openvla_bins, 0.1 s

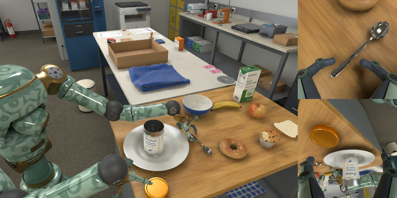R -49 240 615, 19 45 88, -94 -19 30, 83, tips 0 -57 92, 0 57 93. L 206 169 879, 62 76 20, -36 50 -79, 34, tips 0 23 85, 0 -22 85. Camera 1536, 0 -84 -54

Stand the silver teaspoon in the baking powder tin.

128 128 128 128 128 128 255 128 128 128 128 128 128 129 128 128 129 129 131 108 128 128 128 128 128 128
